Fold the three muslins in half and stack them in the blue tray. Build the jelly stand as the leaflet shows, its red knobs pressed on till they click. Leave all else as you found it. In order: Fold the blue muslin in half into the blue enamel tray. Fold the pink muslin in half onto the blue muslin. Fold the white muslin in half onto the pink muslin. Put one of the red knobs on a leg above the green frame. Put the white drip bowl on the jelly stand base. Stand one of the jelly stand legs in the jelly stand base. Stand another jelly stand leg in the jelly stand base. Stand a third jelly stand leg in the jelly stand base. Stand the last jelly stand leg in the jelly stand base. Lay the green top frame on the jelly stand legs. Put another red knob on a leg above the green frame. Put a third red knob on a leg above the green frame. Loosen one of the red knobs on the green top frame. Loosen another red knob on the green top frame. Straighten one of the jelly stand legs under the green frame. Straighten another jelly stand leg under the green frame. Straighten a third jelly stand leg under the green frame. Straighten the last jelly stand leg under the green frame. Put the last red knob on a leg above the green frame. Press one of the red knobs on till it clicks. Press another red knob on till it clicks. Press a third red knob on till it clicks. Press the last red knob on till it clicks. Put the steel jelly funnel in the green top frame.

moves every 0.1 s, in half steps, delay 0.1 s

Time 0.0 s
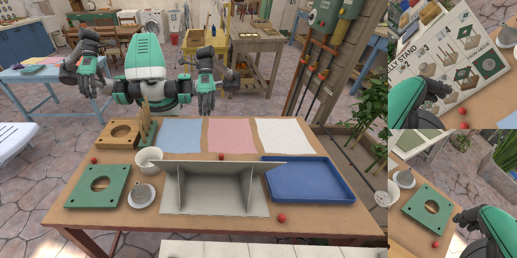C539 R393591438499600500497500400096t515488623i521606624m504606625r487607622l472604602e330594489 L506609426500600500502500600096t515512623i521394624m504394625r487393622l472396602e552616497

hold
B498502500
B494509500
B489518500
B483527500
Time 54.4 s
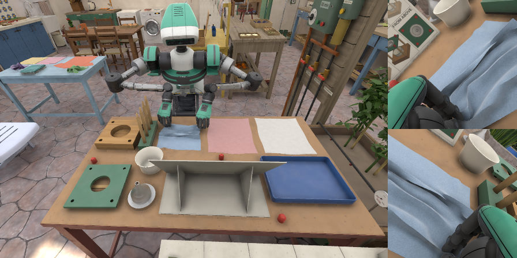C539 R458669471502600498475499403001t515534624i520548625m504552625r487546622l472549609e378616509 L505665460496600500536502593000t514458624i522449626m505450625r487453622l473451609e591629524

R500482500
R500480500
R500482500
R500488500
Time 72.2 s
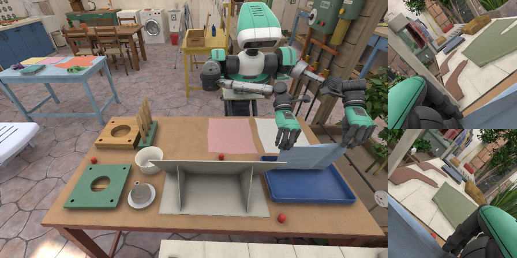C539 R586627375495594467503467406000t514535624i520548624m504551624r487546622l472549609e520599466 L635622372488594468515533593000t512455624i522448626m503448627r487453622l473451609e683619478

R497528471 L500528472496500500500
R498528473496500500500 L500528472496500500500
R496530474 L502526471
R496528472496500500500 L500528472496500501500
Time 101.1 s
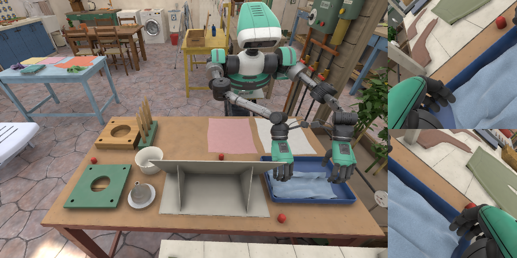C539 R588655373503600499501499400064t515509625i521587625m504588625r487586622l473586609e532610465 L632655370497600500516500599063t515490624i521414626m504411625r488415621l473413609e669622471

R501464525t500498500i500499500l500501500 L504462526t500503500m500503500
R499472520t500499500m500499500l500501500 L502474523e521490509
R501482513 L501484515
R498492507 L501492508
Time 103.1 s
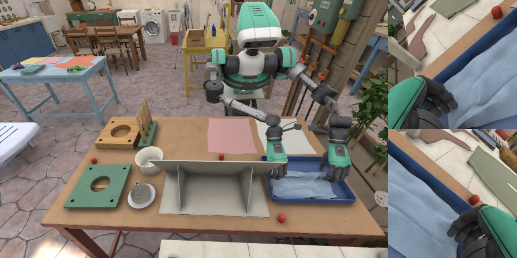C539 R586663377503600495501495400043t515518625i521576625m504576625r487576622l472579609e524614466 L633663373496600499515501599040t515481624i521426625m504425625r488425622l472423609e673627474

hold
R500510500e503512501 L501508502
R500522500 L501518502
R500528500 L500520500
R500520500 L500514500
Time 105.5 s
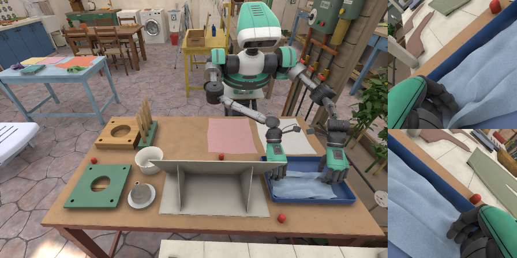C539 R586666377501600492502492400034t515522624i521571625m504572625r488570622l472579609e524616466 L633668372496600499515502599032t515477624i521431625m504430625r488430622l472427609e672629474

R498522505t500504500i500496500m500496500r500494500 Lt500497500i500505500m500505500r500505500l500505500
Rt500504500i500495500m500496500r500494500 L499502498t500497500i500505500m500505500r500505500l500505500
Rt500504500i500495500m500496500r500494500 Lt500497500i500505500m500505500r500505500l500505500
Rt500505500i500495500m500496501r500494500 Lt500496500i500505500m500505500r500505500l500505500
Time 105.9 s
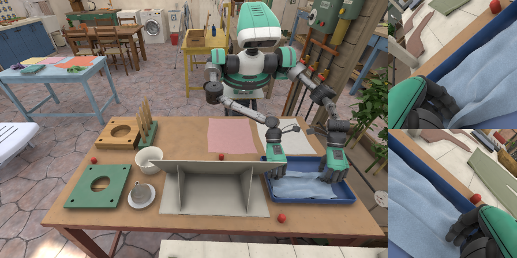C539 R586666377501600492502492400025t515527625i521566625m504568625r488563622l472579609e524616466 L633668372496600499515502599024t515474624i521436626m504436625r488435622l472433609e672629474

Rt500505500i500495500m500496501r500494500 Lt500496500i500506500m500505500r500505500l500506500
Rt500504500i500495500m500495500r500494500l500497501 Lt500496500i500506500m500505500r500505500l500506500
Rt500504500i500495500m500494500r500494500 Lt500496500i500506500m500505500r500505500l500506500
Rt500504500i500495500m500494500r500494499 Lt500496500i500506500m500505500r500505500l500506500
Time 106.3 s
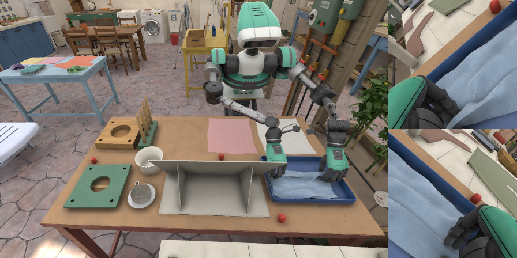C539 R586666378501600492502492400012t515533625i521559625m504561625r487555622l472580609e524616466 L633668372496600499515502599011t515469624i521444626m504443625r488442622l472441609e672629474

Rt500505500i500495500m500495500r500494499l501498500 L499502498t500496500i500506500m500505500r500505500l501506500
Rt499505500i500495500m500494500r500494500 Lt500496500i500507499m500505500r500505500l501506500
Rt499505500i500494500m500494500 Lt500496500i500506498m500505500r500505500l500506500
Rt500505500i500494500m500494500 Lt499495500m500505500r500505500
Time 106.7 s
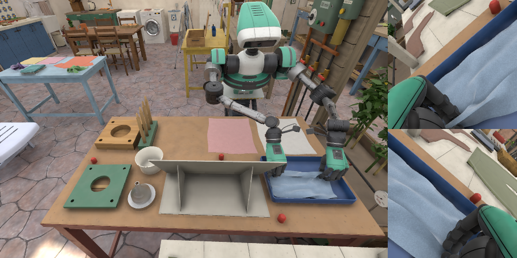C539 R586666378501600492501492400000t515538625i521553626m504554626r487548622l472581608e524616466 L633668373496600499515502599001t515465624i521451625m504449626r488449622l472449610e672629475

Rt500505500i500494499m500494500 Lt500494500m500505500r500505500
Rt500506500m500495500 Lt500493499
Rt500506499m500496499 Lm500502498
Ri500498499m500498499l500497501 Lt501489496i499506498m500504497
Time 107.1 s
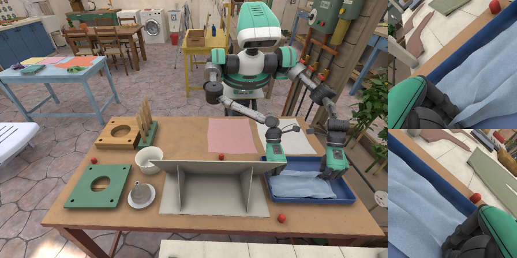C539 R586666378501600492501492400000t514540626i521549625m504548626r487547622l472581608e524616466 L633668373496600499515502599000t515465625i521450625m504451627r488453622l472451610e672629475

Rt501509497i499495498m500497498
Rt501511496i499494498m500496498
Lt500490497
hold
Rl500498500
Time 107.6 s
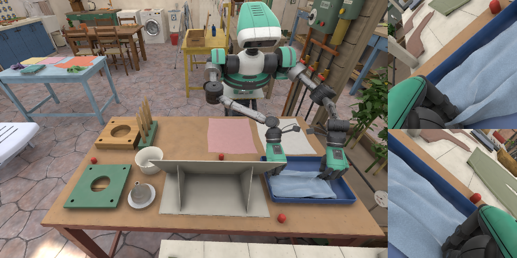C539 R586666378501600492501492400000t514541625i521549625m504547626r487547622l472581608e524616466 L633668373496600499515502599000t515463625i521449626m504451626r488453622l472451610e672629475

Rt502510497
hold
Rl500497501
Rl500496501
Rl500497501
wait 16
R498520501
R498510501507500497500t501506498i500498500m500501500r500503500
R498500501t501493500i501514503m499513501r499512501
R500492500506498498500t501480500i501523501m499524501r499523502
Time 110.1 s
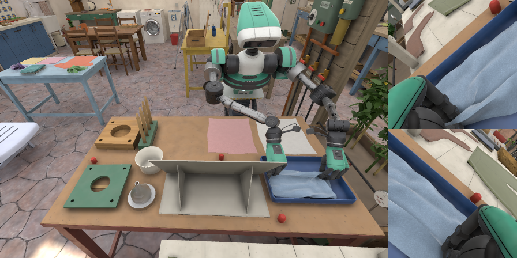C539 R586666378501600493502493400000t514540625i521551626m503551626r487551622l472581609e524616466 L633668372496600499515501599000t515463625i521449626m504451626r488453622l472451610e672629475

R502488499504496499500t501477500i501524500m501524500r500523500l500498500
R506486500503494501500t500483499i499517498m501516499r501514499
R508490499501494502500m501508499r501509498
R510496498i499503499
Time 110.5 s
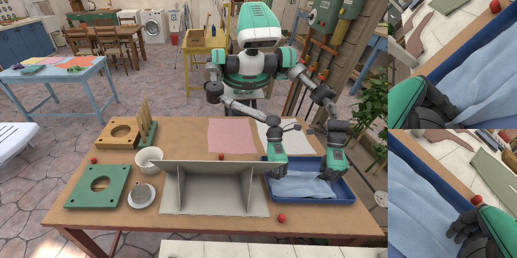C539 R587664378500600495505495400042t515518624i521576626m504575626r487573622l472579609e525615466 L633668372496600499515501599000t515463625i521449626m504451626r488453622l472451610e673629475

R509500496500496500500
R507500497
R506502498
hold
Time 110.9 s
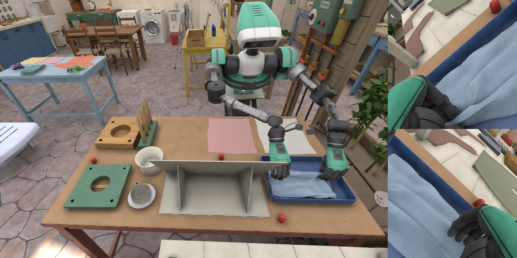C539 R589664377500600495507495400044t515517624i521576625m504576625r488576621l472579609e527615466 L633668372496600499515501599000t515463625i521449626m504451626r488453622l472451610e672629475

R502504499
R500504500
R500504500
hold
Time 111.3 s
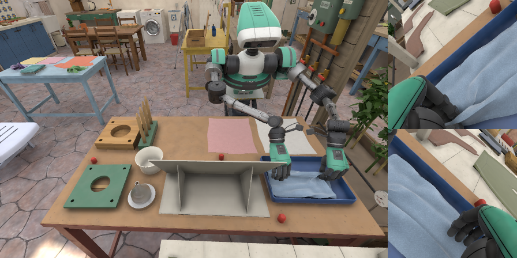C539 R589664377500600495507495400044t515517624i521576625m504576625r488576621l472579609e528615466 L633668372496600499515501599000t515463625i521449626m504451626r488453622l472451610e672629475

hold
hold
R500508500
R500516500
R501520502
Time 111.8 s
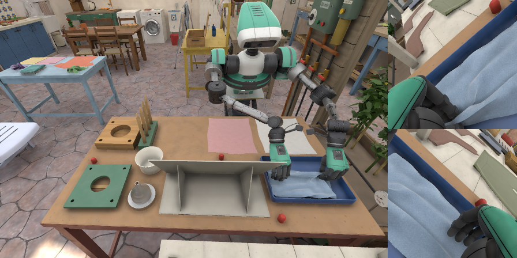C539 R589666377500600495507495400044t515517624i521576625m504576625r488577621l472579609e528616466 L633668372496600499515501599000t515463625i521449626m504451626r488453622l472451610e672629475

R501516502
R500512500
R498508501
hold
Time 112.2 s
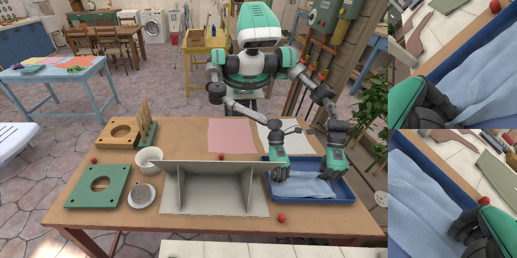C539 R589668377500600495507495400044t515517624i521576625m504576625r488577621l472579609e528616466 L633668372496600499515501599000t515463625i521449626m504451626r488453622l472451610e672629475

L500502500
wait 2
Rt500502501i500498500m500497500r500498500l500496500
R500504500t500505500i500495500m500495500r500495500l500494500
Rt500505500m500495500l500494500
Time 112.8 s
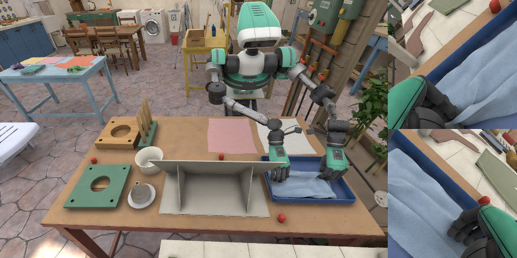C539 R589668377500600495507495400040t515519624i521574625m504574625r488574621l472575609e528616466 L633668372496600499515501599000t515463625i521449626m504451626r488453622l472451610e673629475

R499506503t500505500i500496500m500495500r500495500l500494500
R499504503t500504500i500496500m500495500r500496500l500494500
R499504503i500496500m500495500r500496500l500495500
Rt501504500i500496500m500495500r500496500l500495500
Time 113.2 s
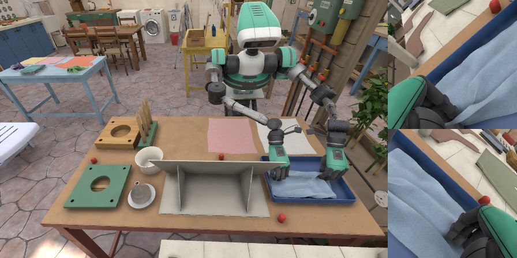C539 R589668378500600495507495400029t514524624i521568625m504567625r488569621l472568609e527617466 L633668372496600499515501599000t515463625i521449626m504451626r488453622l472451610e673629475

Rt501504500i500496500m500495500r500496500l500495500
R498504501t501504500i500496500m500495500r500496500l500495500
Rt500504500i500496500m500495500r500496500l500495500
Rt500504500i500496500m500494500r500496500l500495500
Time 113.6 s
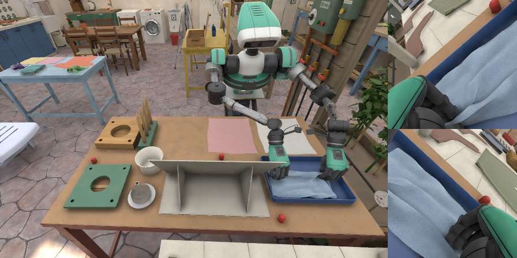C539 R589668378500600495507495400019t515528624i521564625m504561626r488564621l472562609e527617466 L633668372496600499515501599000t515463625i521449626m504451626r488453622l472451610e673629475

Rt500504500i500496500m500494500r500496500l501495500
Rt500504500i500495500m500494499r500496500l501495500
Rt500504500i500495500m500494499r500496500l500495500
Rt500504500i500495500m500495500r500496500l500495500
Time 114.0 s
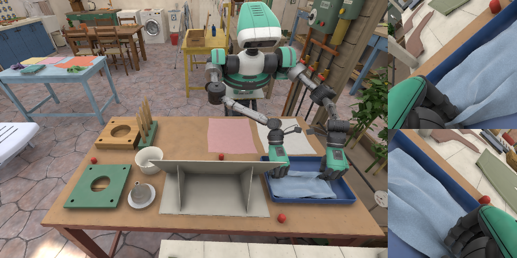C539 R589668378500600495507495400009t515533624i521559625m504555625r488559621l473556609e527617466 L633668372496600499515501599000t515463625i521449626m504451626r488453622l472451610e673629475

Rt500504500i500495500m500496500r500496500l500495500
Rt500504500i500495500m500495500r500496500l500495500
R498504501t500504500i500494500m500495500r500496500
Rt500506500i500494499r500495500
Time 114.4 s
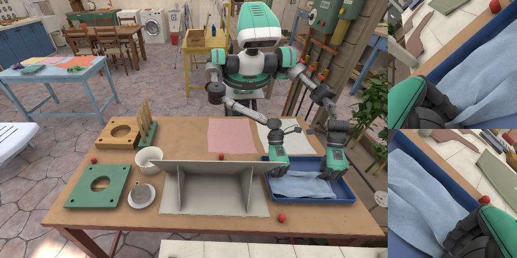C539 R589668378500600495507495400002t515535625i521553626m504550626r488553621l472550609e527617466 L633668372496600499515501599000t515463625i521449626m504451626r488453622l472451610e673629475

Rt500503500i500494499m500498499r500495500
Rt501509498m501496498r500495500
Rt501512496i499493497m501495497
hold
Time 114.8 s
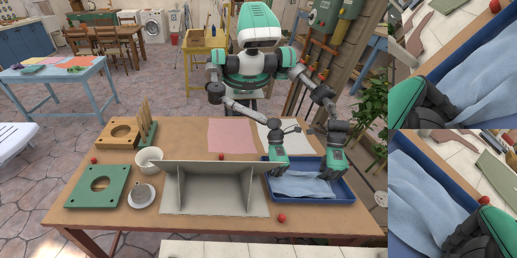C539 R589668378500600495507495400000t515535626i521550626m504549626r488548622l472549609e527617466 L633668372496600499515501599000t515463625i521449626m504451626r488453622l472451610e673629475

R501506502m500495498
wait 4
R498502501t501516495i500494498m501495498 L500496500t501487496i500508497m501505498
R498498501t501519494i499493497m501495497 L500492500498498501500t501484494i499510496
R497492499 L500488500m501506497
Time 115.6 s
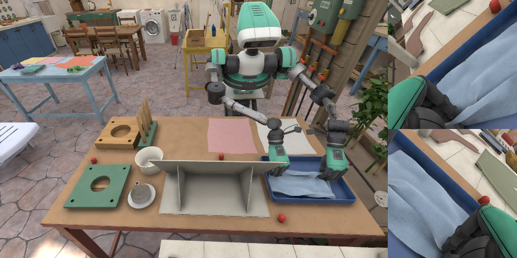C539 R589668378500600495507495400000t516536625i521549625m504548626r488547621l472549609e527616466 L633668372496600499515501599000t516462624i522449626m504452626r488453622l472451610e673629475

R499486498m501495497 L501484502
R499480496 L501478502
R499476498498500501500 L500476500497500499500t501484495
R499476496 L500476500496500500500
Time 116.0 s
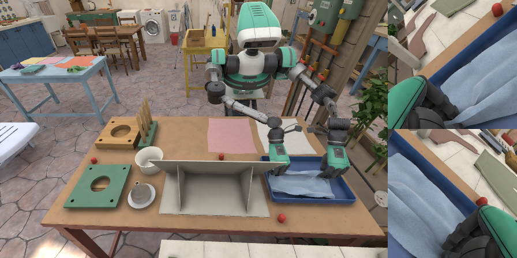C539 R589665378500600495507495400000t516538625i520551626m504548626r488547621l472549609e527615466 L633664372496600498514502599000t515462624i521449626m504452626r488453622l472451610e673628475

R500476494497500499500 L499476498496500500500
R499476492497500499500 L501476497496500501500
R499476492 L500476496496500501500
R498476490498500501500 L500476496496500501500e504486499
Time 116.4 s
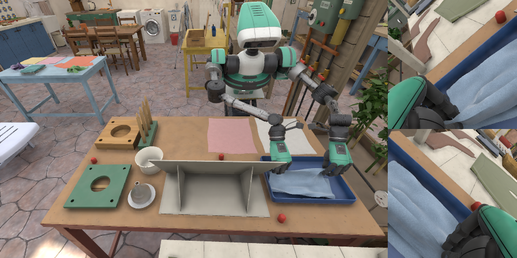C539 R589660376500600493507493400000t516538625i520551626m504548626r488547621l472549609e527613466 L633659372496600495514505599000t515462624i521449626m504452626r488453622l472451610e674627475

R500478489 L500478494496500500500
R500478489497500499500 L502480493
R500482489497500499500 L502484493496500501500
R499486492 L500486494
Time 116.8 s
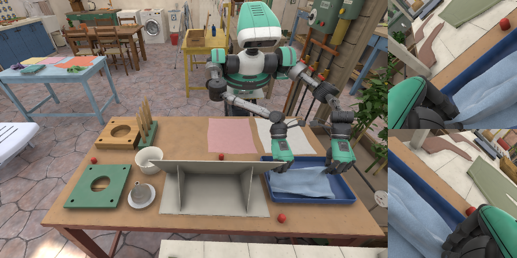C539 R589656374501600492507492401000t516538625i520551626m504548626r488547621l472549609e528611466 L634655370496600493514508599000t515462624i521449626m504452626r488453622l472451610e674624474

R500492496 L500490496498500501500
R499496498
hold
hold
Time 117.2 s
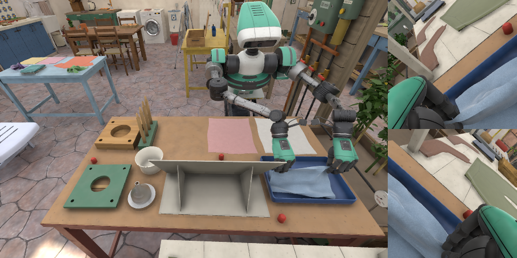C539 R589654373501600492507492401000t516538625i520551626m504548626r488547621l472549609e529610465 L634654369495600492514509599000t515462624i521449626m504452626r488453622l472451610e674624474

hold
hold
hold
L501498502
hold
L499498503
L499498503
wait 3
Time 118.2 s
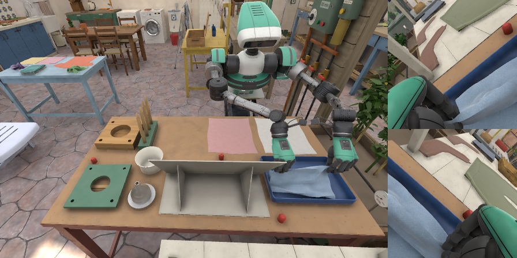C539 R589654373501600492507492401000t516538625i520551626m504548626r488547621l472549609e529610465 L634653370495600492514509599000t515462624i521449626m504452626r488453622l472451610e674624474

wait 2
R500490496498500501500 L500490496497500499500
R500478489494500500500 L501478491496500500500
R500464483491500499500 L501462487492500501500
R498454479489500498500 L502450484488500502500
R498442477487500499500 L502440484485500501500
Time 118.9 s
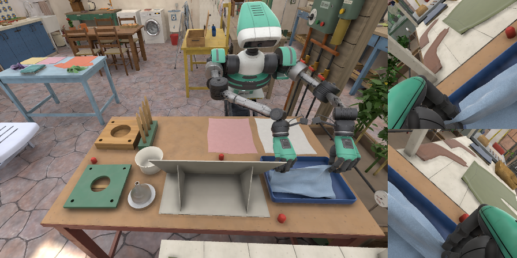C539 R589650370501599488507488401000t516538625i520551626m504548626r488547621l472549609e530608465 L634648368495599488514513598000t515462624i521449626m504452626r488453622l472451610e674622473

R497434480485500499500 L501434487485500501500
R496428489487500499500 L501428491488500502500
R497428497491500499500 L501426497490500502500
R495426504493500498500 L499424503
